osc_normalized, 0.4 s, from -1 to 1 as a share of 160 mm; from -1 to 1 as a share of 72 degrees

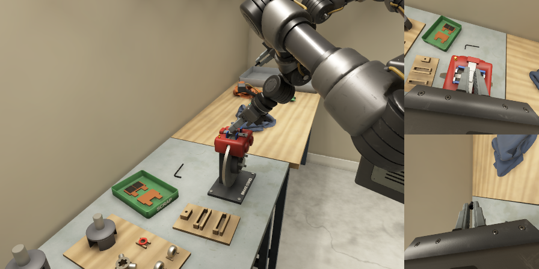R 675 -196 411, 75 5 -66, -56 -47 -68, 11. L 567 79 249, 63 26 -74, 38 -93 0, 11. Base. Camera -22 751 687, 66 -59 -46, -68 -74 -3

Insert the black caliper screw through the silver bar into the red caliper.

[0.000, 0.000, 0.000, 0.000, 0.000, 0.000, 1.00, 0.000, 0.000, 0.000, 0.000, 0.000, 0.000, 0.52, 0.000, 0.000, 0.000]
